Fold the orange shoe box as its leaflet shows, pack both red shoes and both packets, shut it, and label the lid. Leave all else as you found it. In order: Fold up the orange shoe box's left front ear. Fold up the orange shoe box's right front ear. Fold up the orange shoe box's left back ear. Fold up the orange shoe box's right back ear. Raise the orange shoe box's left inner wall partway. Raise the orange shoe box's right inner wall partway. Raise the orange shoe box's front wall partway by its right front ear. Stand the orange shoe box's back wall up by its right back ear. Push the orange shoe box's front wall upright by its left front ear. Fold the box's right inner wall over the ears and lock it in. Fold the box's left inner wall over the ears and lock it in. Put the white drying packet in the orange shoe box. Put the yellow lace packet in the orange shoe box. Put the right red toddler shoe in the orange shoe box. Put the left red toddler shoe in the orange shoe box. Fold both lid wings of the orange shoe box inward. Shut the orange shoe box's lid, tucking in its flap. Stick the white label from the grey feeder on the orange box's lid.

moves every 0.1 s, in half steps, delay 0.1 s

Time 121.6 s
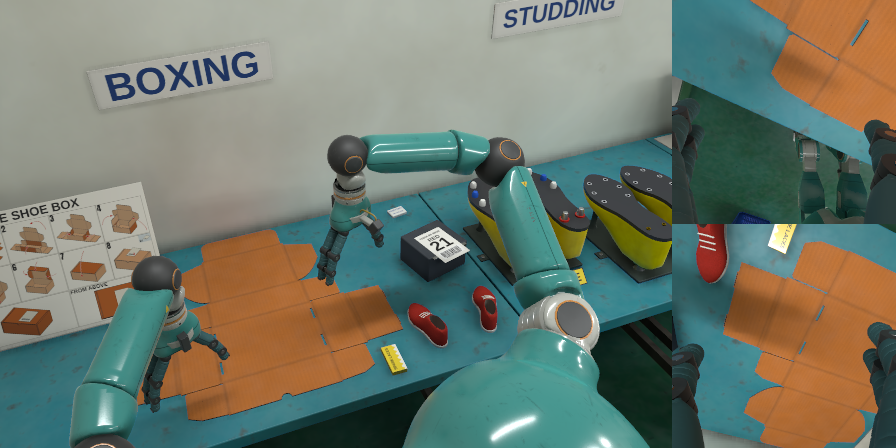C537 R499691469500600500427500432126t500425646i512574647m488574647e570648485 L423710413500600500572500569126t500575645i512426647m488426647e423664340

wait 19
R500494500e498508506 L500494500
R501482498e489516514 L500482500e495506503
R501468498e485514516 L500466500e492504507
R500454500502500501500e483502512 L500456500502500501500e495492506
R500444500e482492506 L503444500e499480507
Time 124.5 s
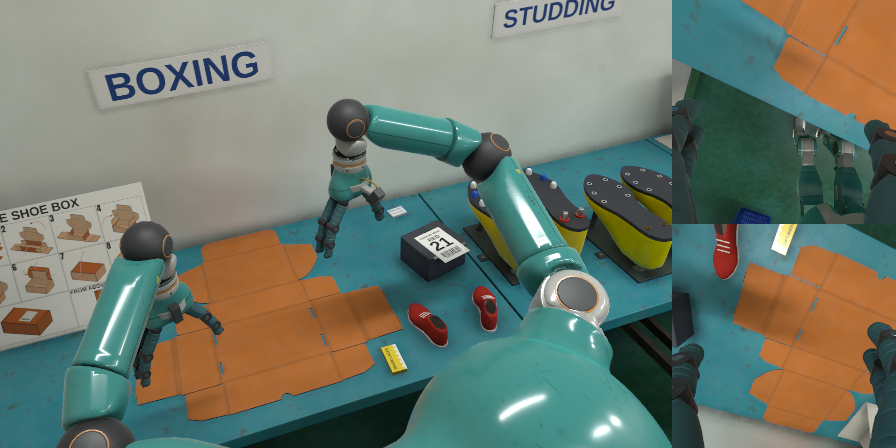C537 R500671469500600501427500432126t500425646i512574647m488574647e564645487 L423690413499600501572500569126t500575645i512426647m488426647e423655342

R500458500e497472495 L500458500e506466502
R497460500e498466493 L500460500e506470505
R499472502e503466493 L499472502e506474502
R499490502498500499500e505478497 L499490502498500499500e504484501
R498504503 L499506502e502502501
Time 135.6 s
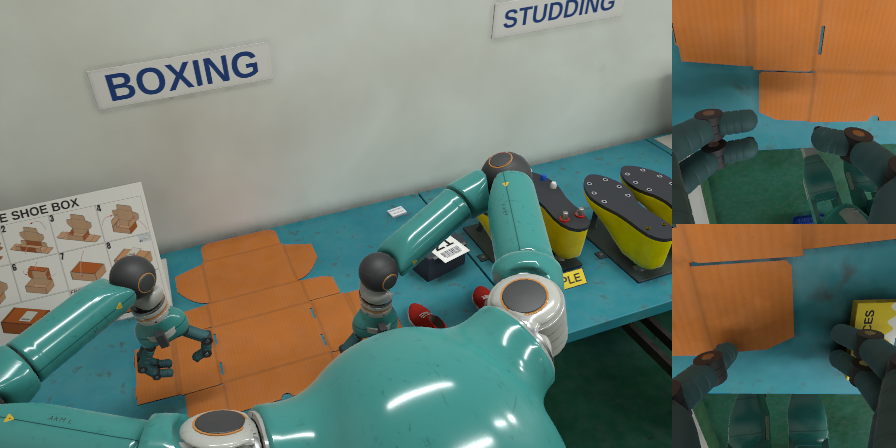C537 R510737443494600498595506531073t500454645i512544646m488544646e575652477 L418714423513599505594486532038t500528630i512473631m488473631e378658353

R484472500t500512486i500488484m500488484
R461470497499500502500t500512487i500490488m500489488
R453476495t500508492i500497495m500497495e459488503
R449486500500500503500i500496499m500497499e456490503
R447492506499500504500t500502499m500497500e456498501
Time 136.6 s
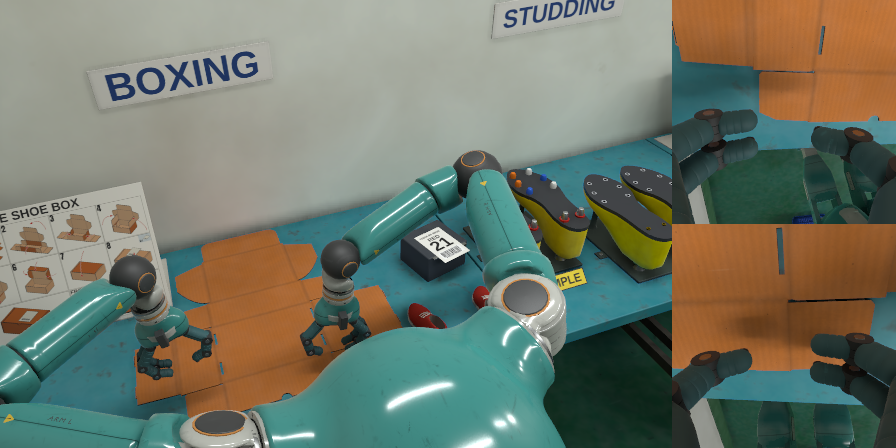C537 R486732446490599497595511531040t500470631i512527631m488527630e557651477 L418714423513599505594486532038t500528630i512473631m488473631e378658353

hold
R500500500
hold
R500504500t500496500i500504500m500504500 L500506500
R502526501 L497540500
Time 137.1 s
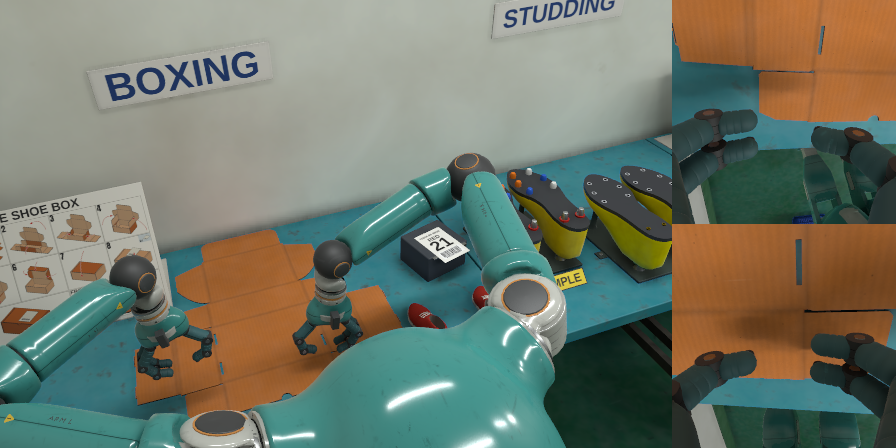C537 R484733447489599497594511531041t500470630i512528631m488528630e556652477 L418715423513599505594486532038t500528630i512473631m488473631e378658353

R503548500t500497500m500504500 L496578499
R502544501 L494592501498500499500
R499528502 L496588502
R498520499 L497576500
R500518500 L500564497499502502500
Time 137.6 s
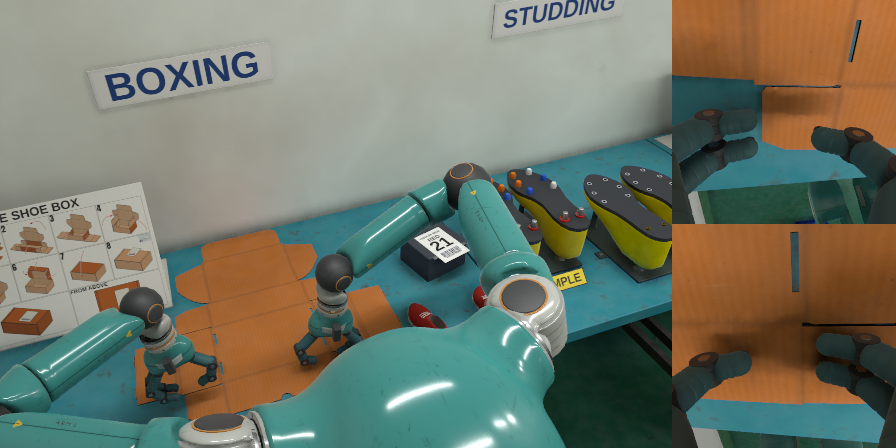C537 R485742447489599497595511531046t500468630i512531630m488531630e554658477 L417736423513599504594486532038t500528630i512473631m488473631e378668354

R500516500 L500544500
Re497502500 L503526502500500500500
Rm500501503 L511510506
R498512499i500502503 L521504509
L521490506502500494500
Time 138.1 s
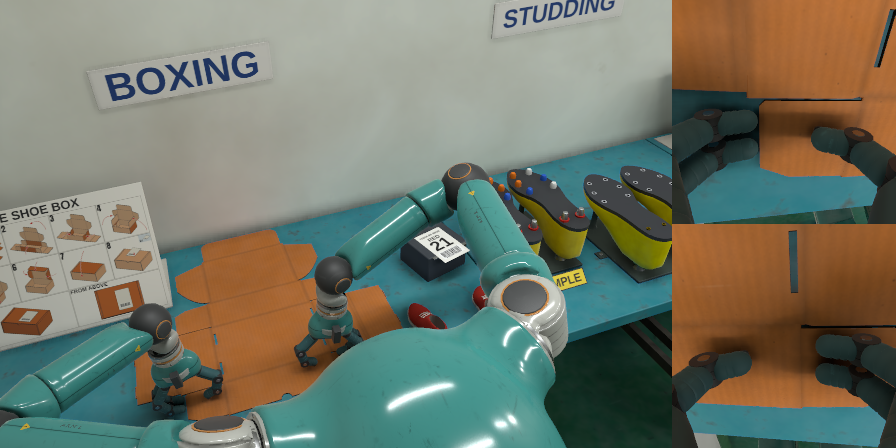C537 R485742447490599498595510531045t500468630i512530629m488530629e554657477 L419742423512599504594488532039t500528630i512473630m488473630e379671356

Rm500502504 L516474505504500488500i500500501
Ri500503504 L518460507504500485500e497478490
L524450509505500484500i500505499
Rm500501504 L530450511505502484500i500507498m500507498
Rm500501504 L528462510504502488500i500509497m500509497
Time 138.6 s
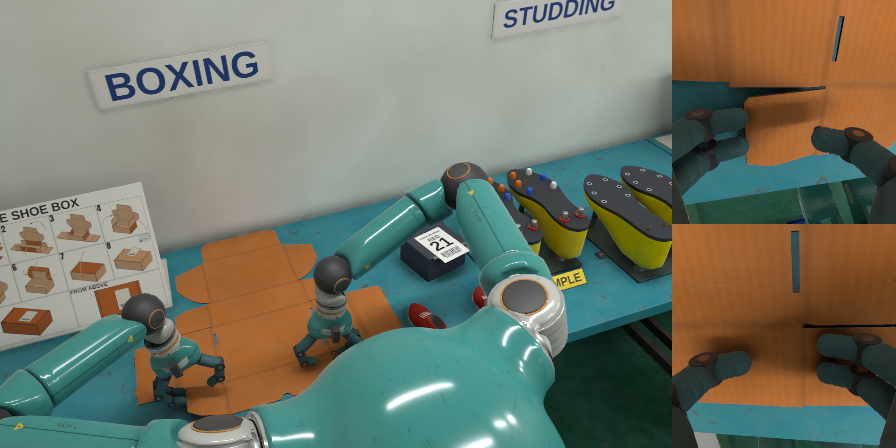C537 R485742447490600498595510531046t500468630i512531630m488531630e553657477 L422732424522597507592477532045t500528630i512466632m488466632e378667353

Ri500502504 L496498499498500506500i500511497m500511497
L463538488493500522500i500511497m500512497
L460560489492500519500i500508498
Ri500504504 L481562495i500501500m500501500
Rm500503505 L518538507501500496500i500497502m500497502
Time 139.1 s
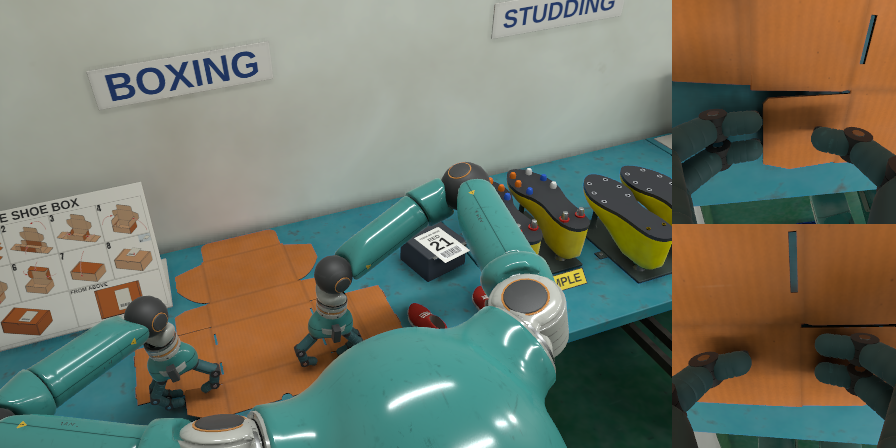C537 R485742447490600498595510531045t500468630i512530630m488530630e553657477 L417742423513599503594487532034t500528630i512477629m488477629e378670355

Rm500503504 L544508515504500488500i500496502m500496502
Ri500505503 L545478518507502482500m500498501
L542460515509502476500i500503500
L542446515510502475500i500509499m500509499
Ri500501503 L550444517508502473500i500512498m500512498
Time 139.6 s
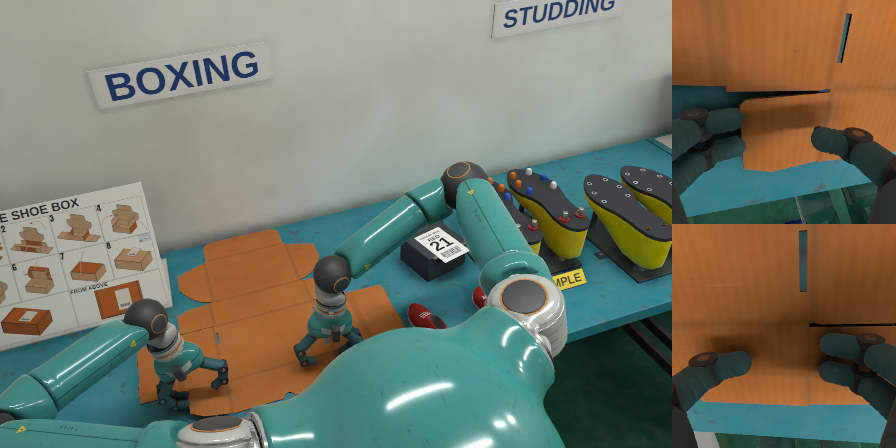C537 R485741447491600498595509531049t500468630i512534631m488533631e553656477 L424734425526596509591472531047t500528630i512464632m488464632e378669353

Ri500500503 L556454519506502477500i500513497m500513497e499492507
Ri500499503m500499503 L565468521507500478500i500514497m500514497
Ri500498503 L571486523505500481500i500511499m500511499
Rm500499503 L561492523503500487500m500506500
Ri500499502 L556506519502500491500
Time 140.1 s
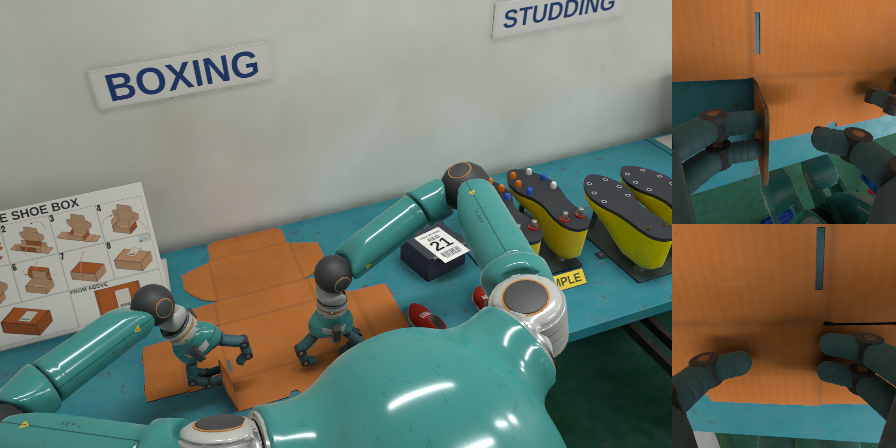C537 R485741447491600498595509531047t500468630i512532631m488532631e553656477 L440727431541590513585457529033t500528630i512478629m488478629e379671358

Ri500499502m500499503 L552520518502500494500i500500501m500500501
L546532516501500498500i500496501m500499501
Ri500499502m500499502 L537540514500500503500i500495501m500497501
Ri500498502 L525542510499500504500i500495501m500496501
L512540507498498506500m500496501
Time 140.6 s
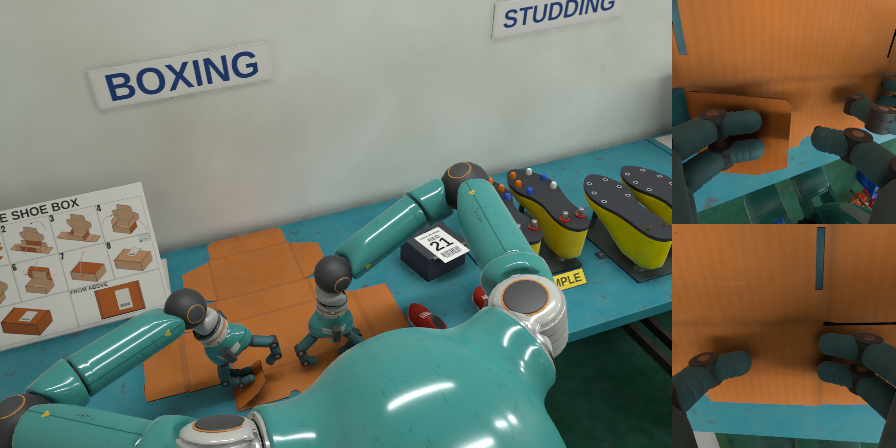C537 R485741447491600498595509531047t500468630i512532631m488532631e553656477 L452736435541590514585457529035t500528630i512475630m488477630e382678367

Rm500498502 L483530499492492517500i500497501m500496501
Ri500498501 L456516491486486527500i500497501
L446512488483482530500
R497512498 L453516491483478527500m500498500
R497490498 L471522498485474522500i500498501m500498500
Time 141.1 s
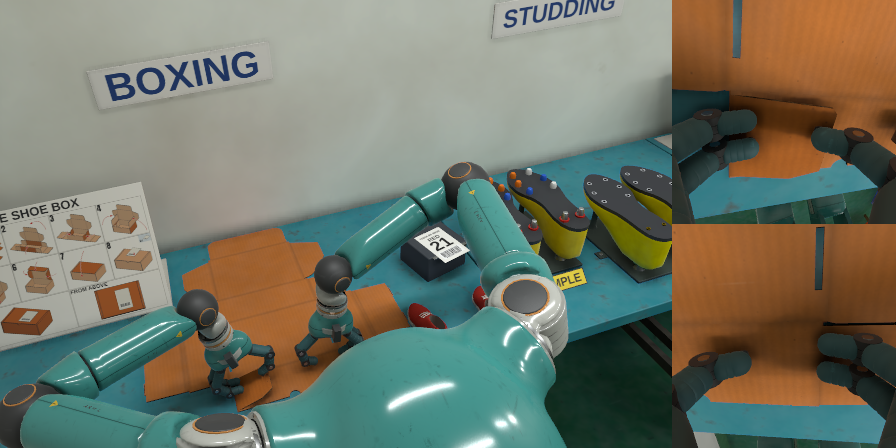C537 R485742447491600498595509531047t500468630i512531631m488531631e554656477 L442740432520598507587479545038t500528630i512473631m488474631e383677371

R504470501 L488522506490472515500i500499500
R553472517499500502500i500499500m500499500 L495516503494482508500
R597488529501500498500i500500499m500500498 Li500497502m500497502
R577500523i500501499m500501498
R527502508 Li500497503
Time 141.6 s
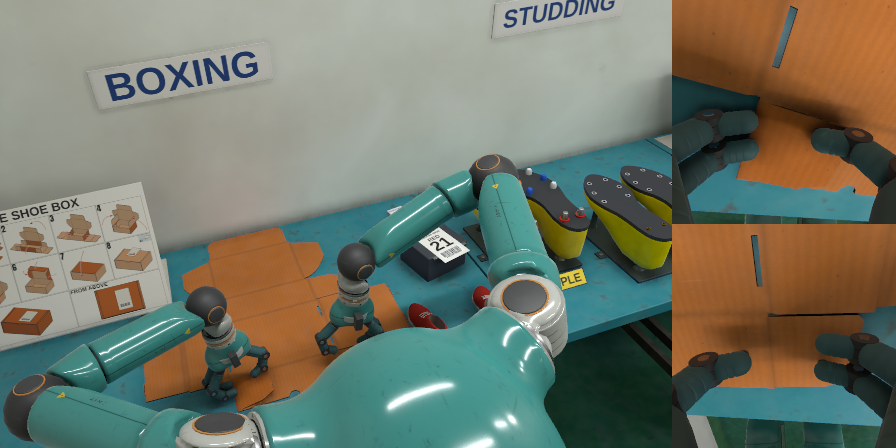C537 R500737451490599498595510531046t500468630i512530631m488530631e570653477 L441742433512599504582487556036t500527628i512474629m488474629e385677374

R499502502498500499500 Lt500501502i500497503m500497503
hold
Lt500501502i500496503m500496503
Lt500501502
Li500496503m500495503
Lt500501502i500495503
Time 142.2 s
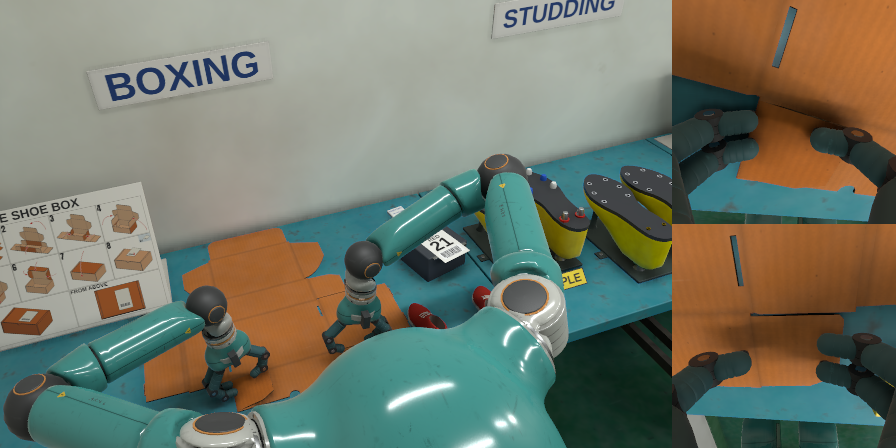C537 R499737451490600497595510531046t500468630i512531631m488531631e570653477 L441741433512599504582487556036t500527629i512474630m488474630e385677375

R498502503
Lt500502503
Li500495504m500495504
hold
Lm500494503
R509508507e508496499 Li500494503m500494503
R530522517 Lt500503502e500500500
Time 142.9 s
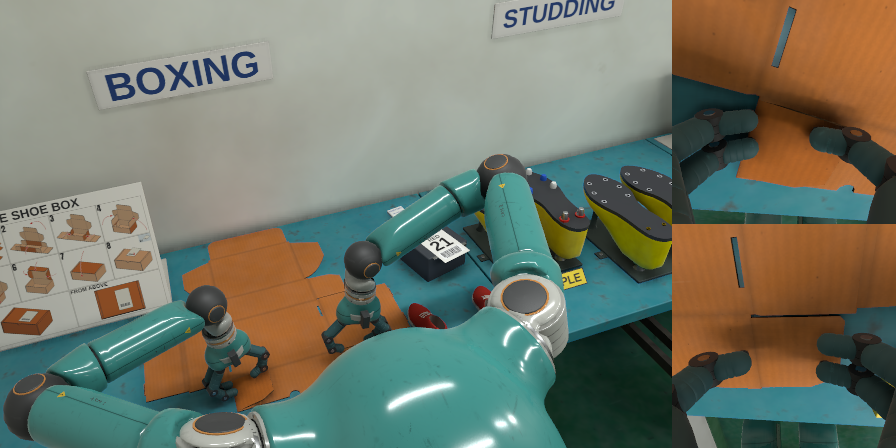C537 R499737451490600497595510531046t500468630i512531631m488531631e570653477 L441741433512599504582487557036t500527630i512474631m488474631e385677375

R539526521
R536522519
R513516506 Lm500494503
R484510495 Lt500504502
R472500490499500502500 Li500493503m500493503
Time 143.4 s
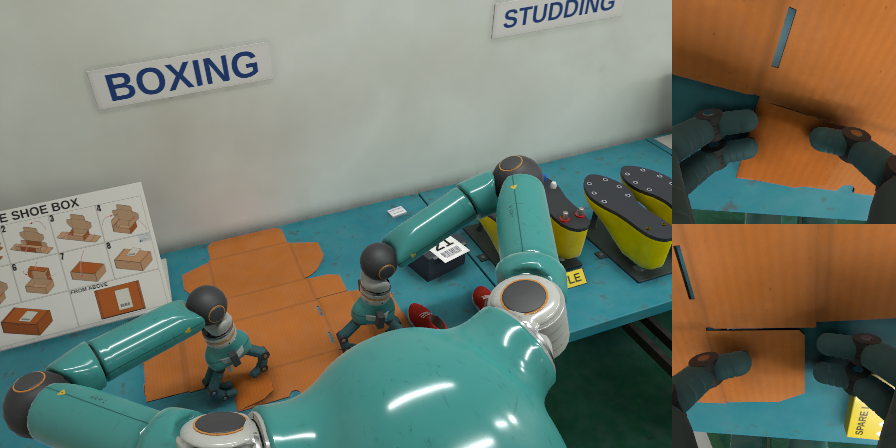C537 R505742454491600497595509531046t500468630i512531631m488530630e575654477 L441741433512599504582488556036t500527630i512474631m488474631e385676375

R477480494498500509500
R484464498497500513500
R480452497496500515500i500497499 Lt500504502
R474450494495500516500i500496499m500496499
R469454493495500516500i500494499m500494499
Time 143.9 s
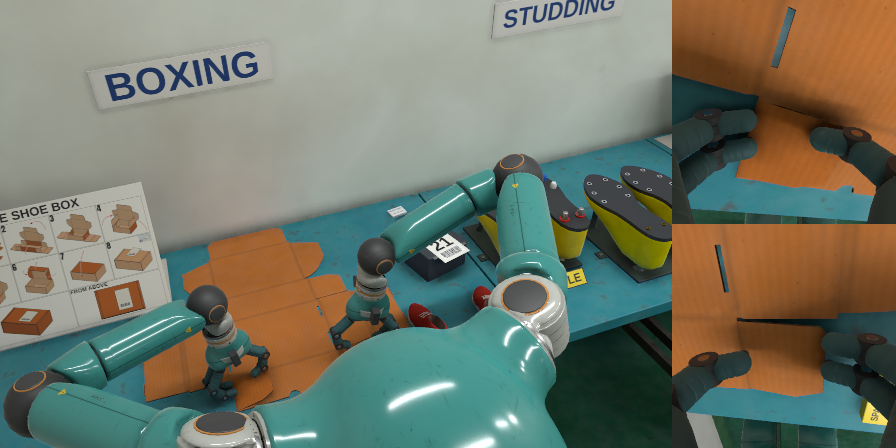C537 R501733452481598494593519530051t500468630i512536632m488536631e579651476 L441741433512599504581488557038t500528630i512472631m488472631e385676375

R488480498498498503500i500493498 Li500494502
R527520511505498481500i500492498m500492498e490494503 Lt500504502i500500499
R543552517507500475500m500493499e486506504 Lt500499500i500498500m500500501
R530564511506500487500i500499500m500499500e488524506 Lt500494498i500502499m500504499
R498552499501500498500i500502501m500502501 Lt500490497i500505499m500507498
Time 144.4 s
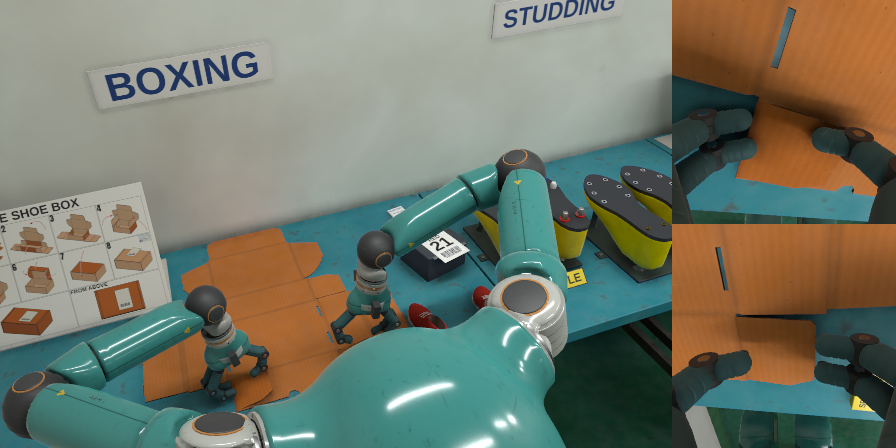C537 R506739454490600497595510531043t500468630i512528630m488528630e577652476 L440741433512599504581488557039t500528628i512470631m488473629e384676375

R466524488497500507500 Lt500490497i500507498m500508498
R453488488495500516500 Lt500495499i500504498
R463464488493500525500 Lt500499501m500502501
R475450493490500528500 Lt500501502i500500501m500500502
R473444492492500527500 Lt500502503i500499501
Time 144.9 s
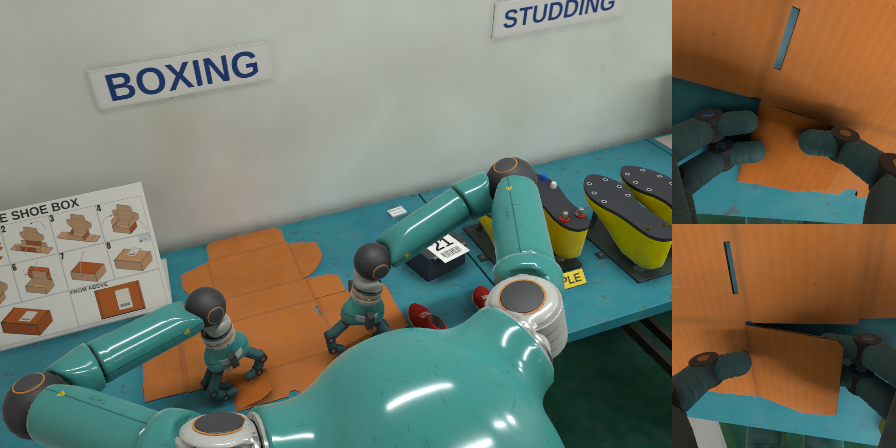C537 R498737452477597493592524530047t500468630i512531631m488531631e579654476 L440742433512599504581488557025t500519626i512474629m488480627e384676375

R463450488493500522500 Lm500500503
R454458484492500519500e496488499 Lt500508503m500495503
R447470483495500516500m500499499
R443484482497500513500 Lt500508503
R443502482495500509500 Lm500495502
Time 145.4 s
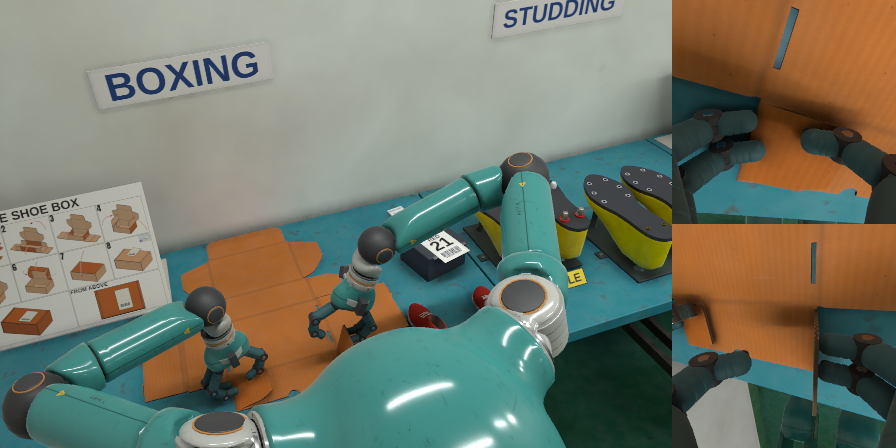C537 R486726448460591487586542528047t500468630i512532631m488532631e576653476 L440742433512599504581488557029t500522627i512473630m488479628e385676375

R444516483498500506500
R450528483
R457538486500500500500i500498499 L503510500500500500500i500499501
R466542491500500497500e452522503 Lt500505503
R477542494501500496500 Lm500495503
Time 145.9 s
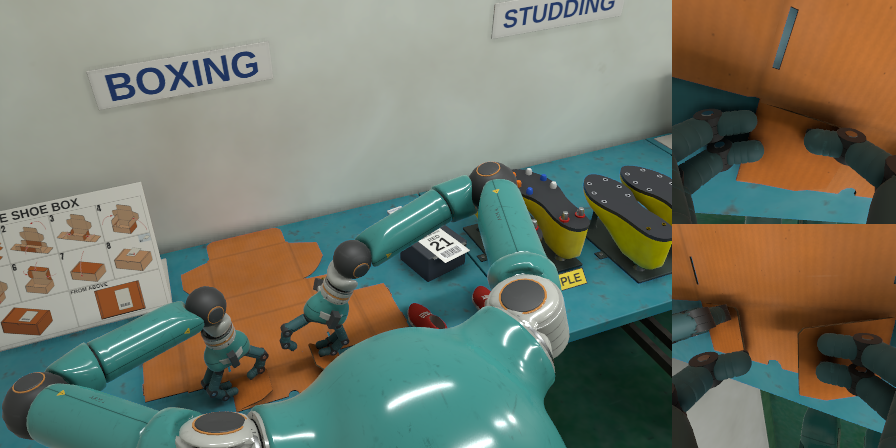C537 R472733443458590486585545528046t500468630i512530630m488531630e562659478 L440742433512599504581488557030t500523626i512473630m488478628e385676375

R485532496 L494492498501506496500
R496518499501500498500i500501501m500500501 L479460494504512488500
R500504500 L474430497507520488500
L478416498505524497500
Ri500502501m500501501 L474424500503528505500
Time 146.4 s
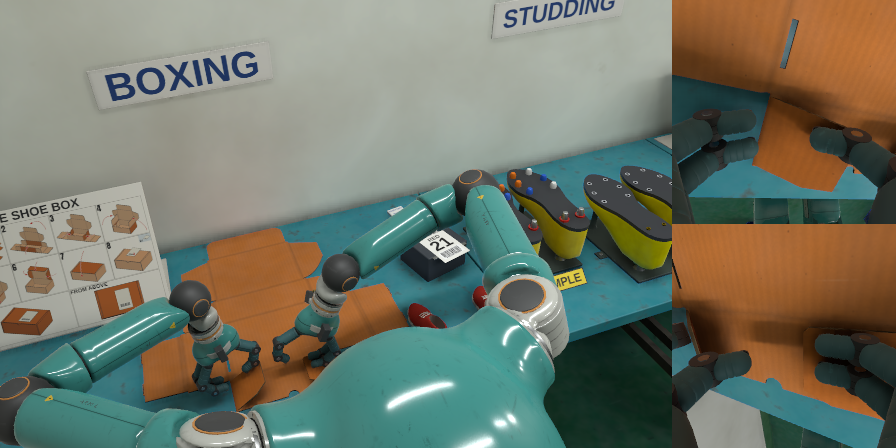C537 R470737443459590487586543528045t500468630i512530630m488530630e559661478 L436732432518598506586481548037t500527629i512473631m488474631e382669369

Rm500501501 L454442499501528511500
Rm500502501 L442464518501522508500
L444484550501510498500
R509490502501502498500i500502501 L453502575502502494500
R521464506501502496500i500502501 L457516583
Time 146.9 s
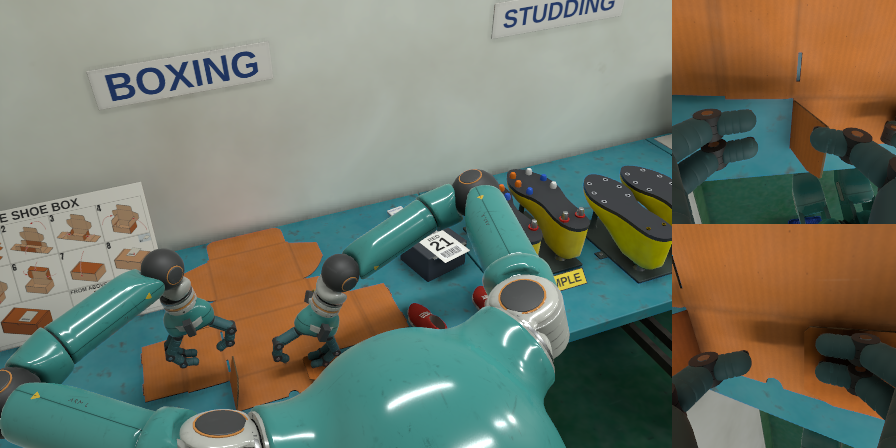C537 R470737443459591487586543528046t500468630i512530631m488531630e559661478 L424720439516599505593483532037t500528629i512473631m488474631e382666371

R540444514503500490500i500501500 L457522583
R561444520505500484500 L458526582500500503500
R561448539507500475500t500504500i500496500m500496500 L458528582499500504500
R543446568508500471500e513440490 L458528582501500506500
R515460597508498473500i500496500 L457528583501500506500
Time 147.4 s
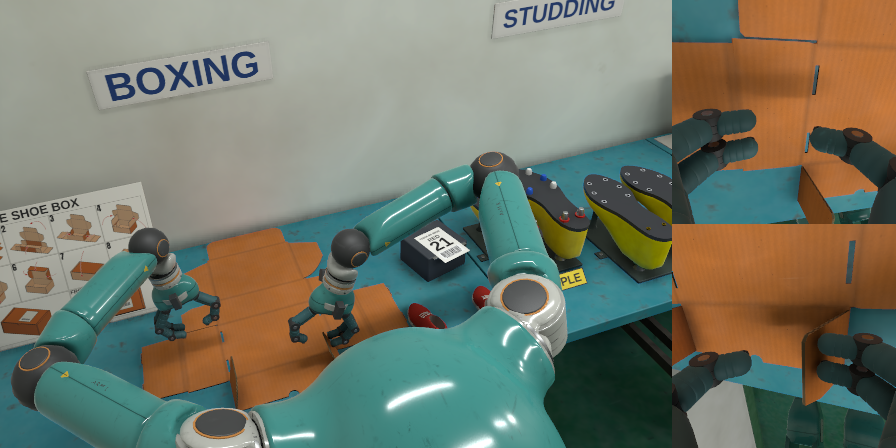C537 R483723450473596492591528529044t500469630i512530631m488530631e567647476 L412727461515599504594484531037t500528629i512473631m488473631e390670387

R489494619506500479500t500503499i500498499m500498499 L457526583
R472524631504500485500t500500499 L467522563499498504500
R464540632502500491500i500499500m500499500 L484512533
R459544628504500495500 L495502509
R458544623502500497500 L498500499502500501500
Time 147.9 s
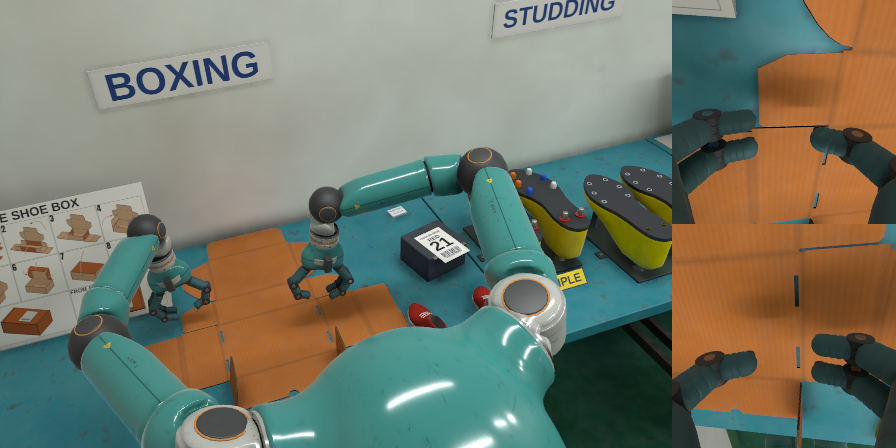C537 R479725483488599495594513530039t500471629i512527630m488527631e556653477 L404731476513599503594487532037t500528629i512473631m488473631e400672400

R465536598502500497500t500500501
R483522550
hold
hold
R500502500
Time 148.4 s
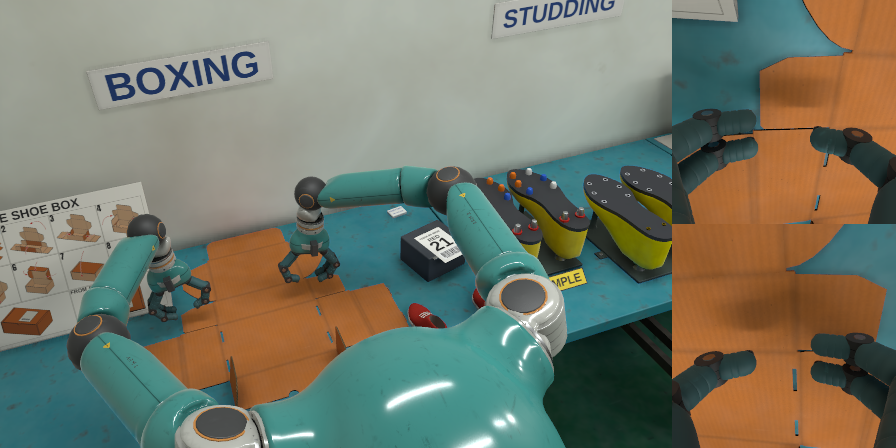C537 R473731499490599496595511531038t500471630i512527631m488527631e548658476 L404731476512599504594487532037t500528629i512473631m488473631e400672399

R498516503 L497510500
R496546502 L494526501
R494558501 L494540501
R497544500e491516498 L499542502
R500526500 L502534501
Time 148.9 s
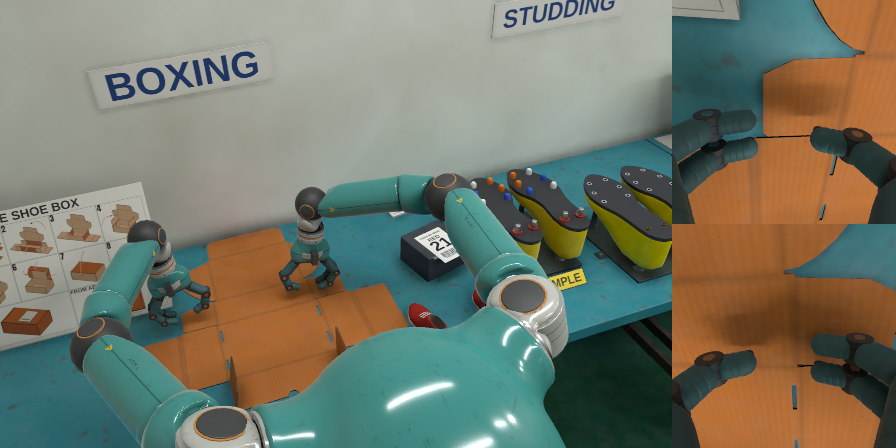C537 R472740499490599496595511531038t500471630i512527631m488527631e546663476 L403737476512599504594487532037t500528629i512473631m488473631e401675400

R500518500 L501526498
R500518500 L506518502
Ri500501501 L515510507
L519496508500500497500
Ri500502502 L517482508502500491500i500501500
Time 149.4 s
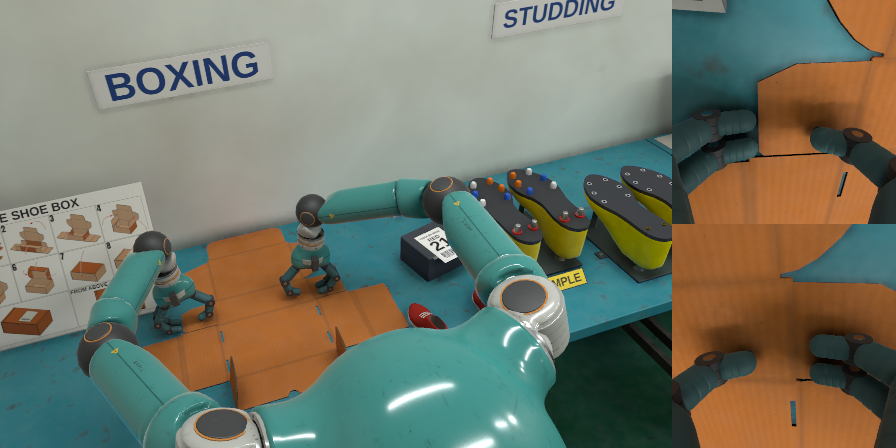C537 R473742500490599497595510530037t500471630i512526629m488526629e545663476 L405742476512599504594487532038t500528629i512472631m488472631e402677400

Rm500502502 L517466508504500488500
Ri500502503m500502503 L521454509506500487500
Ri500502503 L527450511505502484500i500505499m500505499
Ri500502503 L533454513505502484500i500507498m500507498
Ri500502503m500501503 L517476508502502494500i500508498m500508498
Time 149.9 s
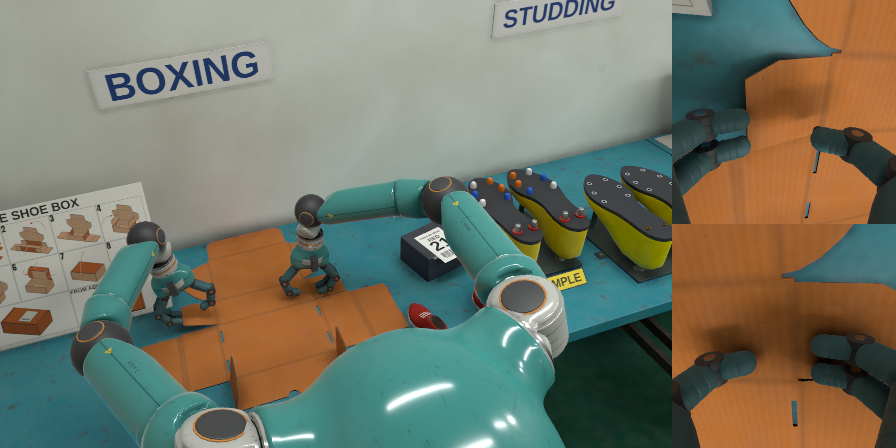C537 R472742500490600497595510530039t500471630i512527630m488527629e545663476 L408732477522597507592477532043t500528629i512468632m488468632e400673399

Rm500501503 L481516495494502513500i500509498m500509498
Ri500502503 L460550489491500524500i500508498m500508498
L468564492495500516500i500503500m500503500
Rm500502504 L494554501500500503500i500498501m500498501
L528528512502500494500
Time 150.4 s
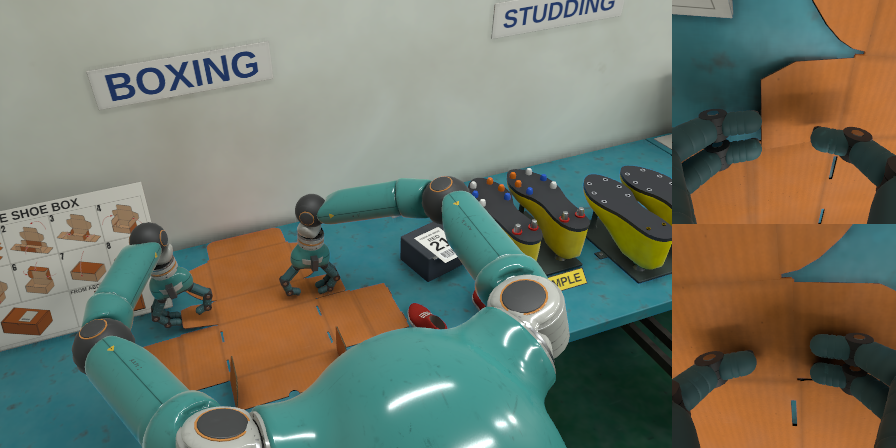C537 R473742500490600497595510530038t500471630i512526630m488527630e545663476 L404741476513599504594486532034t500528630i512476630m488476630e401677400

L545494518506500487500i500497501m500497501
Ri500503503 L543470517506502479500
L542454515507502475500
L531446512507500478500
L534448512507500478500i500502499m500502499
